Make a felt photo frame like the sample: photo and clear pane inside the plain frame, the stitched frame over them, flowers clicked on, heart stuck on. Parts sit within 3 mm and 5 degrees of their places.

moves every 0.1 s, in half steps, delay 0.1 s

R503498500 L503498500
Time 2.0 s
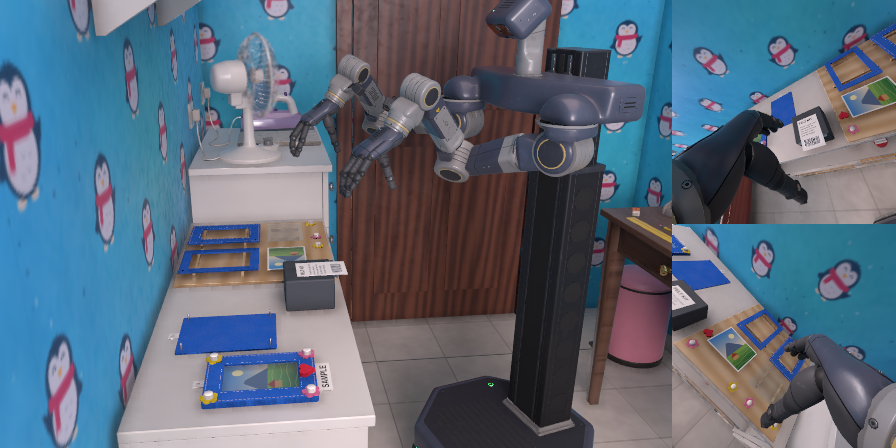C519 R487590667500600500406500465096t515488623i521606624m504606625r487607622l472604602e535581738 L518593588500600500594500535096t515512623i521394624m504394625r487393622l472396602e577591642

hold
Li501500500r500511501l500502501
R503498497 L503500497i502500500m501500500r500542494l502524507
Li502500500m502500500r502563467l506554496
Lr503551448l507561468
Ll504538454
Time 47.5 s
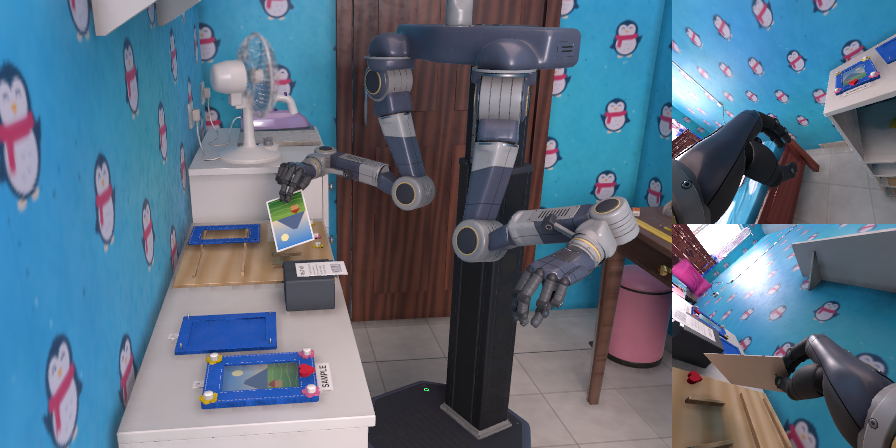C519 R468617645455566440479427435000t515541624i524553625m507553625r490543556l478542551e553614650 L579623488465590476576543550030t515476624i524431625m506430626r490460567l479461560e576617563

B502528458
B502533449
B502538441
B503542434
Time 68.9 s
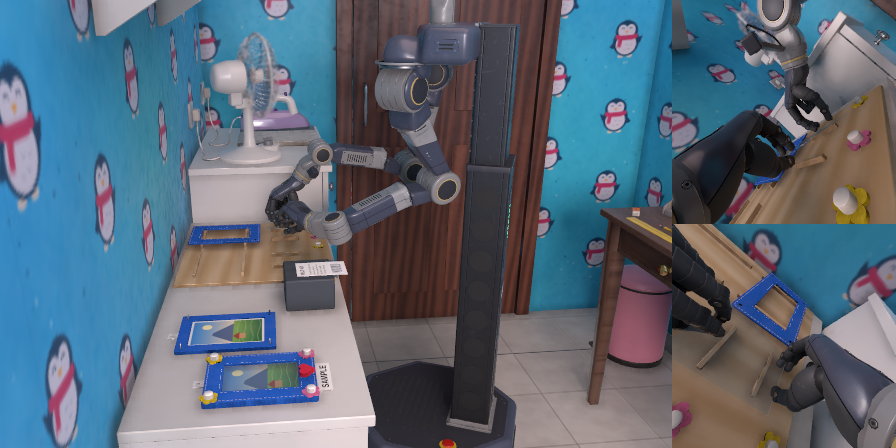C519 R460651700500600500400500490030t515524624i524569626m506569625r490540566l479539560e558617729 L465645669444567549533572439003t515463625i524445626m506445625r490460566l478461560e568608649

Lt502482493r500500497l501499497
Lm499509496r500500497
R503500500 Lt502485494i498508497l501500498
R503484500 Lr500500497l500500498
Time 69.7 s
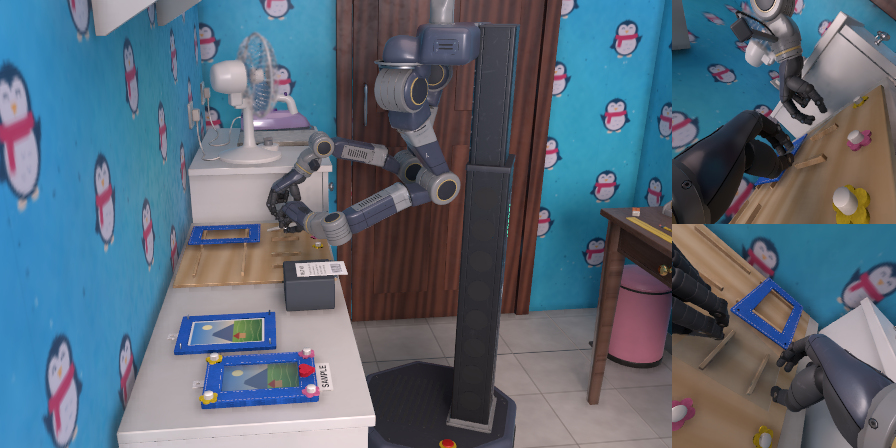C519 R465638701500600500400500490030t515524624i524570626m506569625r490540566l479539560e558617729 L464645669444567549533573440000t516461624i523445625m506446625r490459558l478460554e567608649

R582434511501510510500 L501482507
R599454508500516514500 L501468510
R609472510501518518500 L501458513m500507497r500499499l500499498e505492517
R613484512502520520500 L502448514e505490520
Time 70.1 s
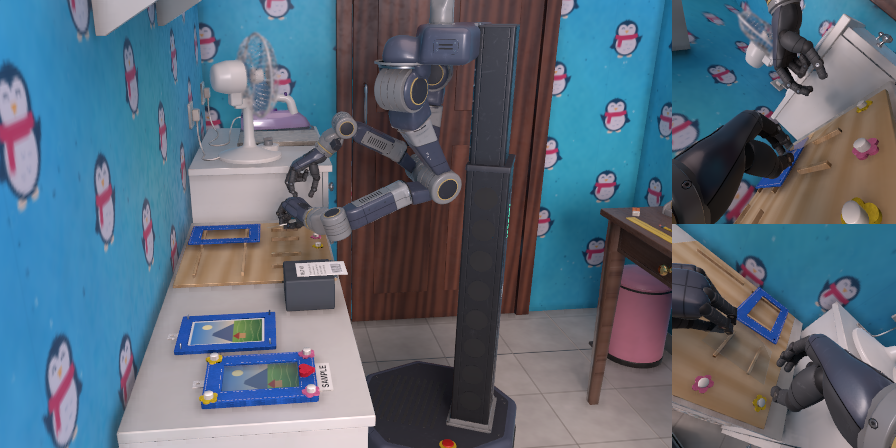C519 R481628703491600500400491499030t515524624i524570626m506569625r490540566l479539560e580618723 L464640670444567549533572439000t516460623i523446625m506447625r490459557l478459552e569607651

R614488513501520518500e676456468 L501440513e505488520
R610490512501518516500e672432484 L500436511e505490514
R599494511502514514500 L501440507e504494507
R573496508501510510500 L501452504t500488496i499508497r500499500e504498502
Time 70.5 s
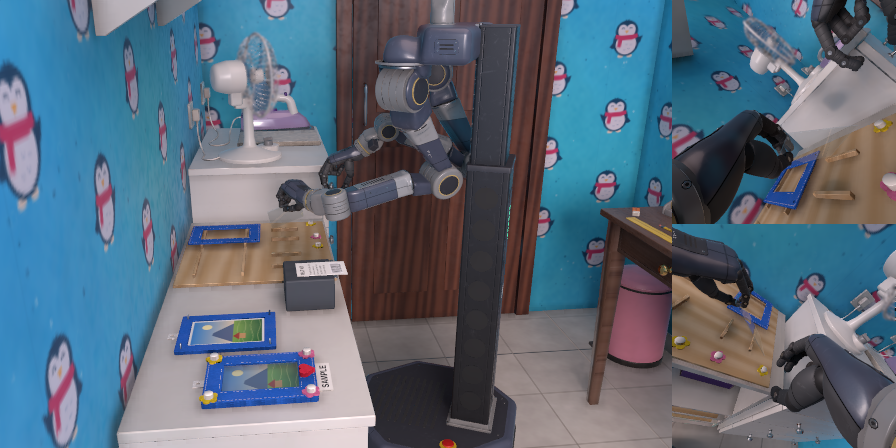C519 R507625706477597503404476513030t515524624i524570626m506569625r490540566l479539560e617605718 L464626673444567549534572439000t516459623i523446625m506447625r490458556l478458551e570605654

R548498504 L501466501e503498500
R523500501500502500500 L500482500
R506500500
hold
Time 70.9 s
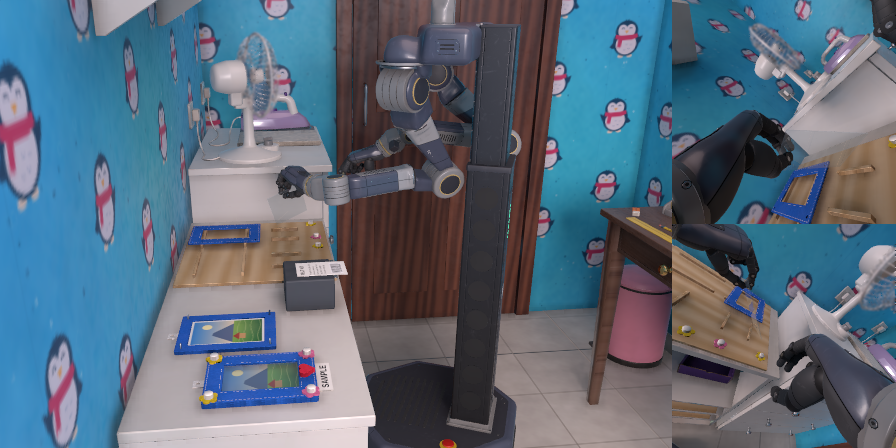C519 R513625707475597504405474516030t515524624i524570626m506569625r490540566l479539560e626597718 L464621674444567549533572439000t515459623i524446625m506447625r490457556l478458551e571604654

hold
Lt501488496m499508496
hold
hold
R500502497
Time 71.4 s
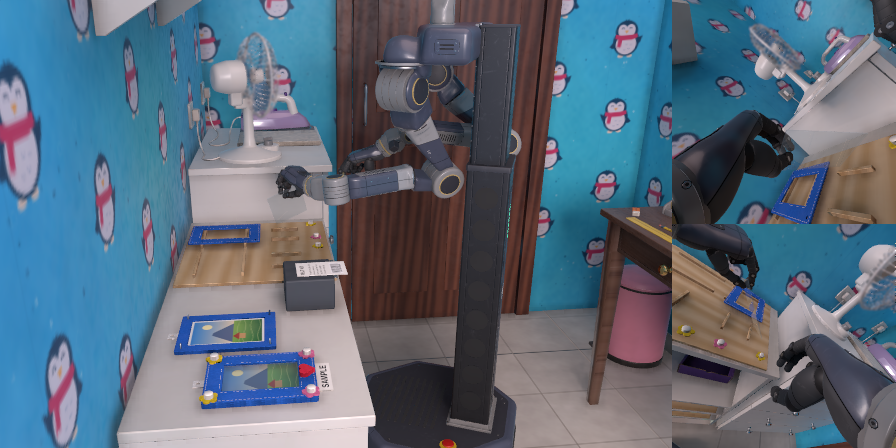C519 R513625707475597504405475516030t515524624i524570626m506569625r490540566l479539560e626597718 L464621674444567549533572439000t515459623i524446625m506447626r490457556l478458551e571604654

hold
hold
hold
L500482497500498500500e498494513
L497464494500494500500e500492517
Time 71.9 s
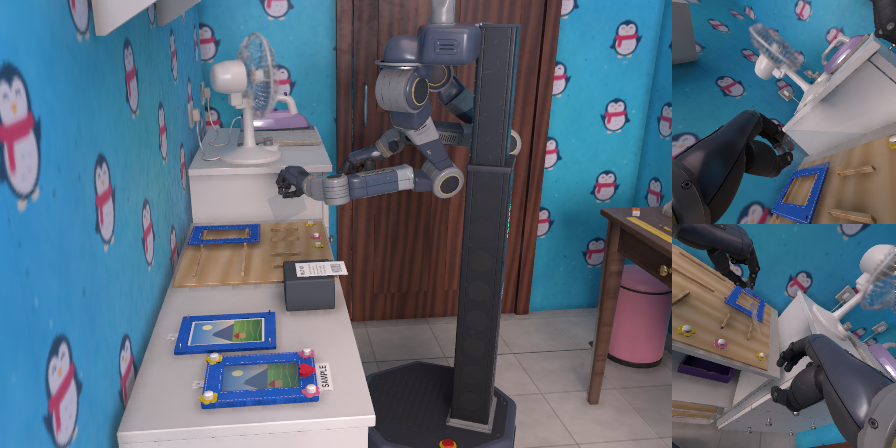C519 R513625707475597504405475516030t515524624i524570626m506569625r490540566l479539560e626597718 L464621674444567549534572439000t515459623i524446625m506447626r490457556l478458551e570604655

L485446478497490500500e491502505
L469440458496486501500e476518489
L449454435494480503500e460530478
L439474418493476501500e450534467
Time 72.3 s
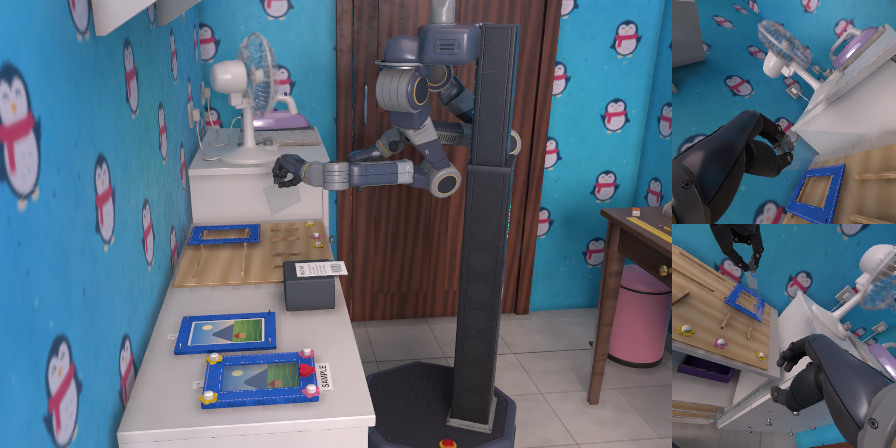C519 R513625707475597504405475516030t515524624i524570626m506569625r490540566l479539560e626597718 L459610667440568542538571441000t515459623i524446625m506447626r490457556l478458551e566607653

L436488412493474501500t501489496m499509495e449532463
L437496411493472501500e454528463
L446500408493470501500e464522468
L456500404491468503500e472514474
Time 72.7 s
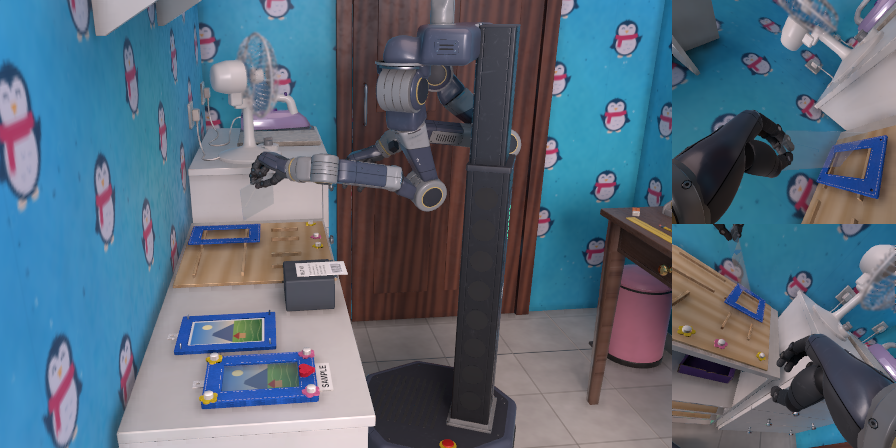C519 R513625707475597504404475516030t515524624i524570626m506569625r490540566l479539560e626597718 L445608647433570525550567445000t515459623i524446625m505447625r490457556l478458551e555614645

L469498397490468504500e479508484
L482498393489466503500e483504491
L495500392490464501500e489502503
L503498393490464501500e490500507
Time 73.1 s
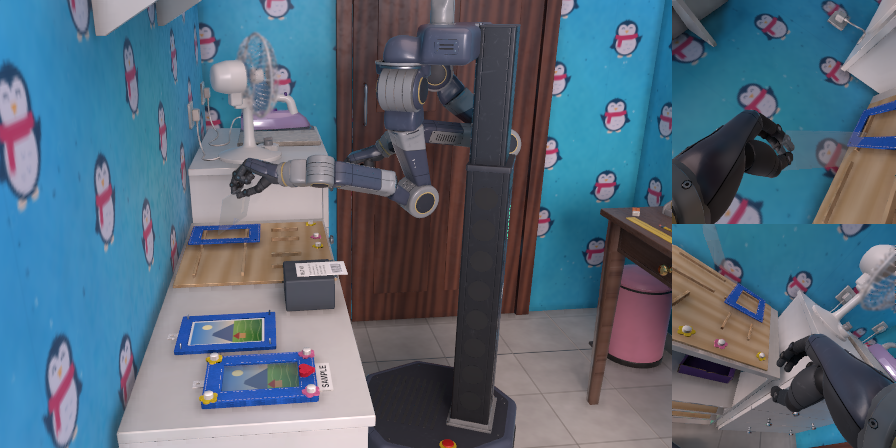C519 R513625707475597504404475516030t515524624i524570626m506569625r490540566l479539560e626597718 L438608621428570500563564456000t515459623i524446625m505447625r490457556l478458551e551615643

L509498393490464501500
L509500393489466503500
L509500393489466503500
L509500393490466501500
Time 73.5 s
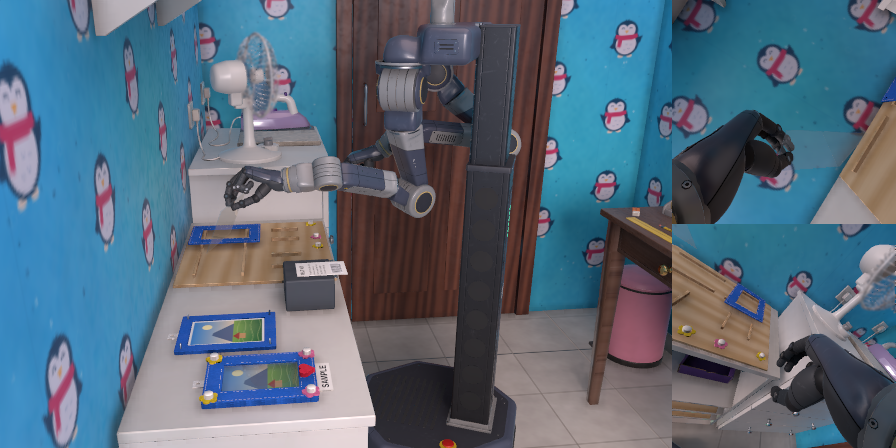C519 R513625707475597504405475516030t515524624i524570626m506569625r490540566l479539560e626597718 L440608599430568479571562467000t515459623i524446625m505447625r490457556l478458551e549616642

L509500393490466501500i498509496
L509500393491468503500
L509500393491470503500
L507500391490470501500
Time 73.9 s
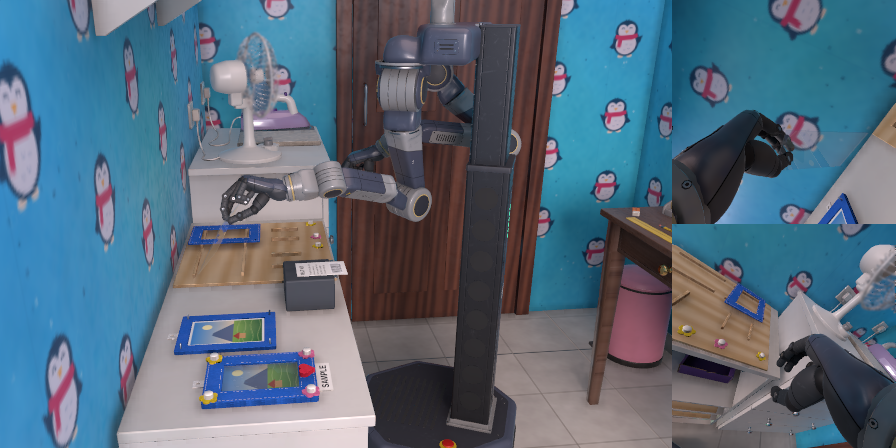C519 R513625707475597504404475516030t515524624i524570626m506569625r490540566l479539560e626597718 L441608574437565458577562481000t515459623i524447625m505447625r490457556l478458551e546617636

L507502391492472500500
L507508394493476501500
L508524404494480503500
L508538421496482501500
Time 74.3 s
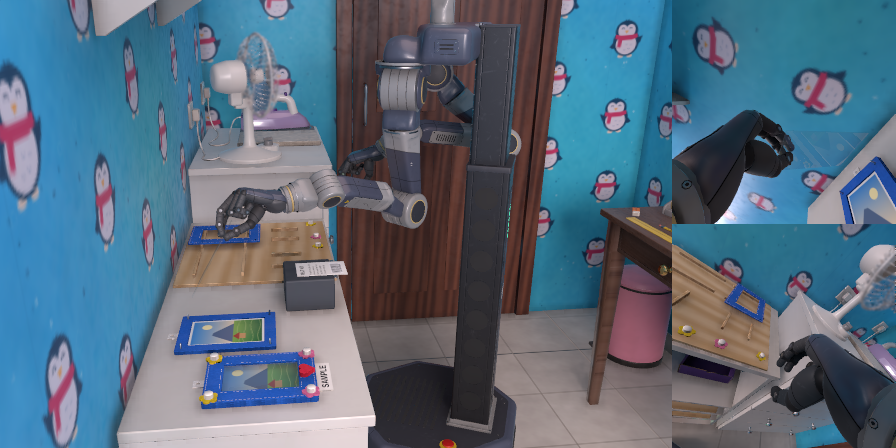C519 R513625707475597504404475516030t515524624i524570626m506569625r490540566l479539560e626597718 L443610550446562443579561493000t515459623i524447625m505447625r490457556l478458551e542619626

L506544451497488500500
L503542480497492500500
L502534496
L501526501
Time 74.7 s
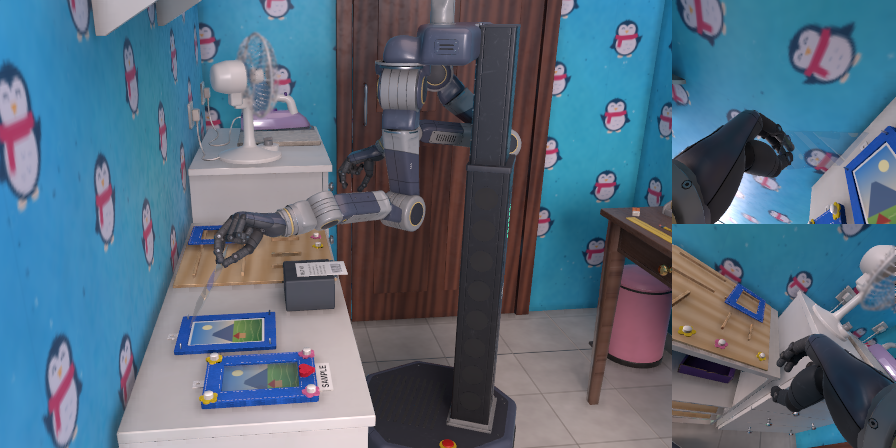C519 R513625707475597504404475516030t515524624i524570626m506569625r490540566l479539560e626597718 L444620541451561437579561498000t515459623i524447625m505447625r490457556l478458551e542619625

L501514501
hold
hold
hold
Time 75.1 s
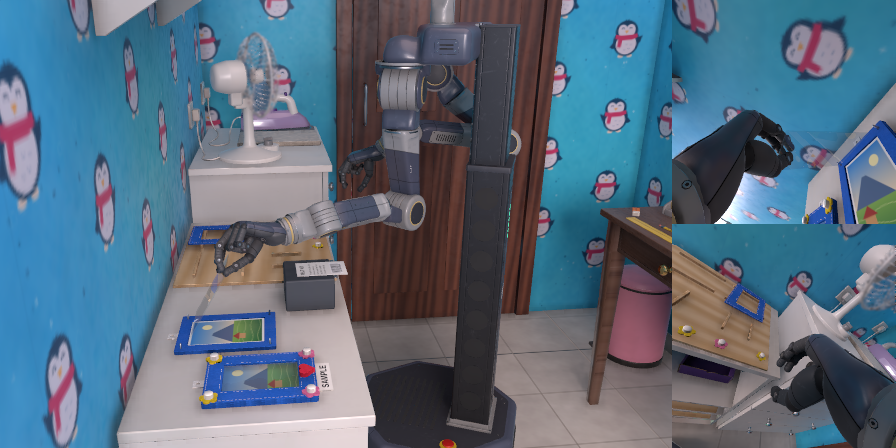C519 R513625707475597504404475516030t515524624i524570626m506569625r490540566l479539560e626597718 L444622541451561437579561498000t515459623i524447625m505447625r490457556l478458551e542619625

L501498501
L501500501
L496508501499498499500
L493516501499496499500
L493514501
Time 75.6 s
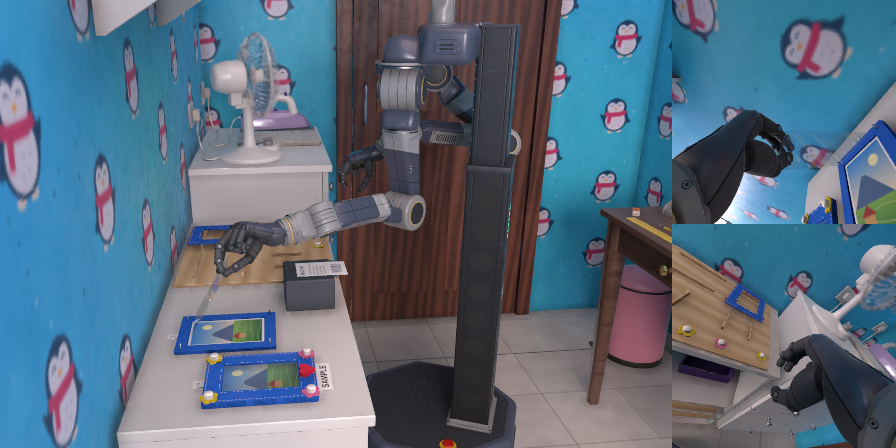C519 R513625707475597504404475516030t515524624i524570626m506569625r490540566l479539560e626597718 L443624540453561436580561499000t515459623i524447625m505447625r490457556l478458551e542619625

L497510500500498500500
L500506497499498501500t501490496m500510494
L500506497497500503500
L499504501496500501500
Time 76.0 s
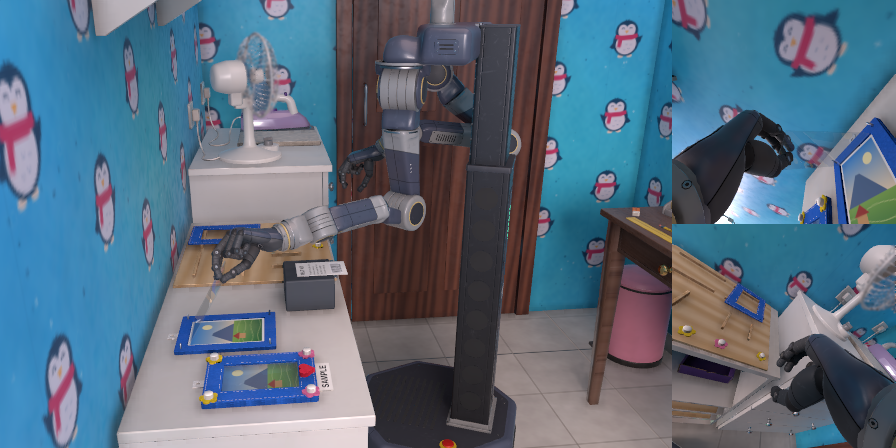C519 R513625707475597504404475516030t515524624i524570626m506569625r490540566l479539560e626597718 L442625540453560435579561499000t515459623i524447625m506447625r490457556l478458551e542619625

L498504507493500501500t501492497i498506497m499507496
L500504511493500501500t500497499i499502499m500502499
L503502509t500501500i500499500m500499500
L507502504503500497500t500502500i501498500m500497500
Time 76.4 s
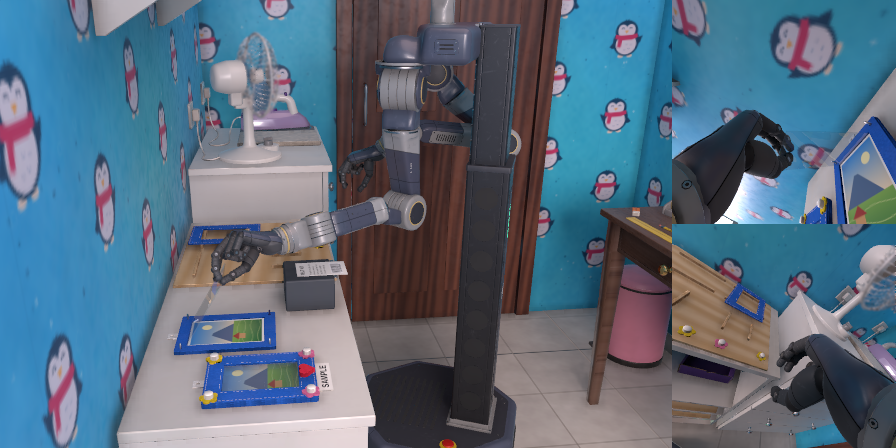C519 R513625707475597504404475516030t515524624i524570626m506569625r490540566l479539560e626597718 L442627541453557433579561497000t515460623i523446625m506446625r490457556l478458551e542618626

L513504502510500496500t500501500i500499500m500499500
L517508500517498495500t500501500i500498500m500499500
L518510499519498493500t500504500i500496500m500495500
L518510499521498494500t500514501i500487501m500486500r500502504l500501501
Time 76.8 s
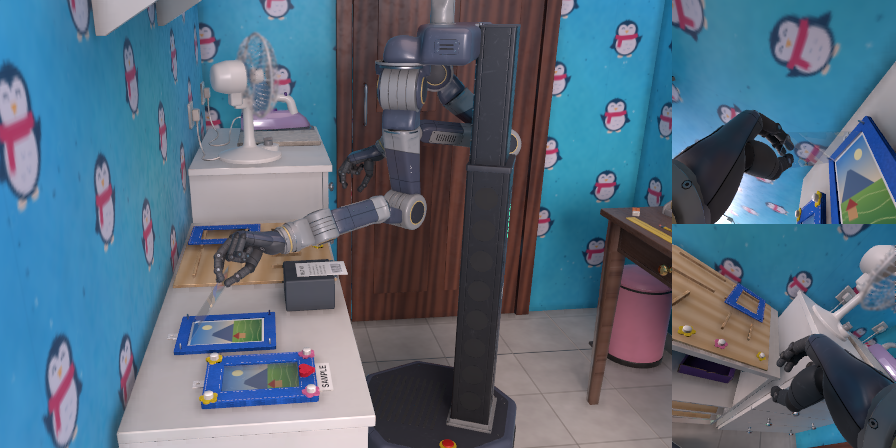C519 R513625707475597504404475516030t515524624i524570626m506569625r490540566l479539560e626597718 L445629542456566439581558504004t515463623i524444625m506444625r490457556l478458551e542618627

L518514499523498492500t500505501i500495501m500495500r500501504l501502505
L517518498524498491500t500510500i500490500m500490500r500503505l501501504
L518520496527498491500t500504500i500497500m500497500r500501505l501501506
L517522495527496491500t500512500i500489500m500489500r500501505
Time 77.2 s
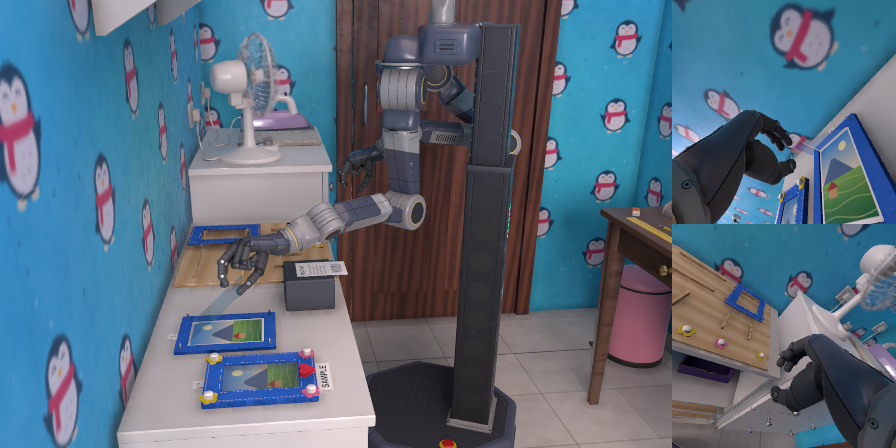C519 R513625707475597504404475516030t515524624i524570626m506569625r490540566l479539560e626597718 L449633542461579452585551515027t515474624i524433625m506432625r490460562l479460555e541619625

L514524495527496491500t500503500i500497500m500498500r500499503l500501504
L513528496527498491500t500508500i500492500m500493500r500500502
L511530495526498492500
L511530495524498491500
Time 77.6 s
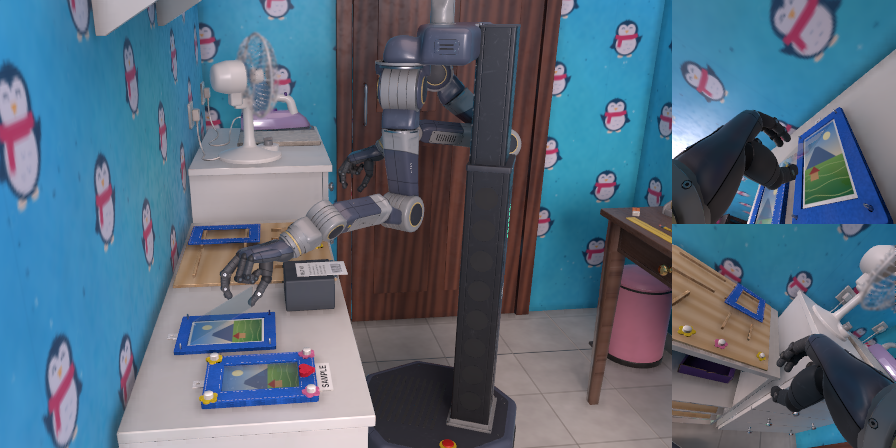C519 R513625707475597504404475516030t515524624i524570626m506569625r490540566l479539560e626597718 L451639541467588466587542525040t515481624i524426625m506426625r490460565l478461559e540619620

L509530495523498492500m500498500
L506528495521498494500
L506526495520498492500
L506524495519498493500
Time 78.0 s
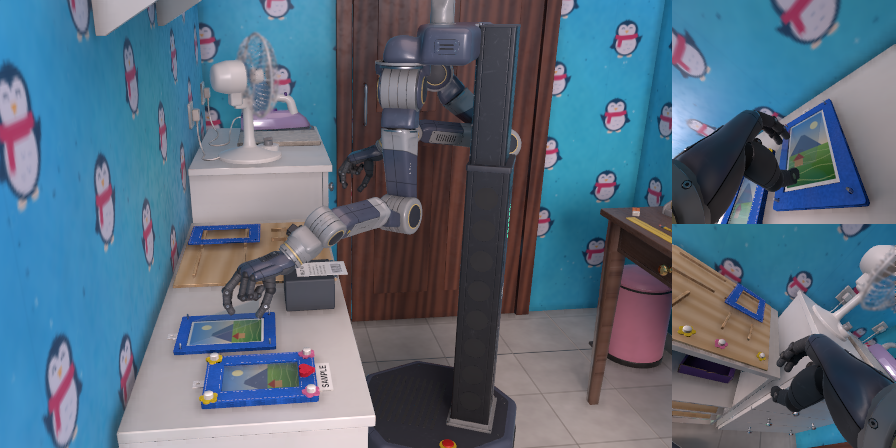C519 R513625707475597504404475516030t515524624i524570626m506569625r490540566l479539560e626597718 L453646540473594481589532533046t515485624i524423626m506423625r490460566l478461559e538618615

L504522496514500495500
L507512499509500497500
L510504502
L514502503
